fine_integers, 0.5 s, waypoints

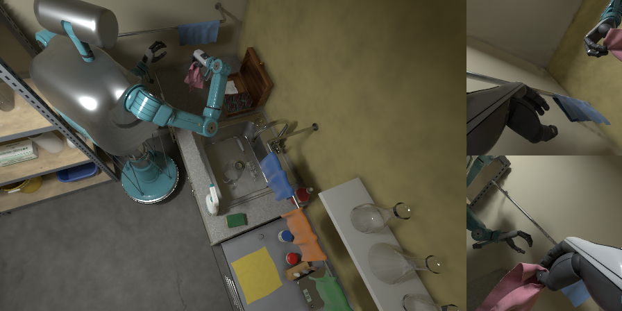R 454 -131 342, 12 47 -87, 23 84 48, 0, tips 15 43 122, 21 55 124, 4 54 123. L 467 100 275, 97 -24 -3, -3 -1 -100, 33, tips 15 -23 124, 21 -71 125, 4 -71 125. Base. Camera -280 -709 1278, 41 11 -91, 56 -82 15
45379,-13129,34236,3916,29562,7652,0,1501,4295,12171,2116,5535,12443,401,5435,12314,46741,9993,27509,-11148,14079,-13787,3303,1460,-2291,12446,2111,-7093,12546,420,-7095,12523,0,0,0

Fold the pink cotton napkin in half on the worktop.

45372,-13154,34226,3912,29564,7654,0,1662,5478,11674,1984,4610,12110,414,5244,12227,46716,9968,27532,-11146,14082,-13787,3289,1470,-2265,12448,2104,-7039,12541,422,-7101,12520,-933,-1285,-2773
